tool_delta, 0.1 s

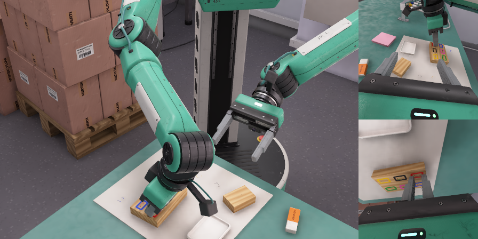R -54 715 645, -33 92 22, -56 0 -83, 15. L 122 644 754, -54 34 -77, -82 0 58, 88. Camera 751, 0 60 80, 100 0 0

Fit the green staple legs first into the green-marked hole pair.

R498500496500500500500 L500500500
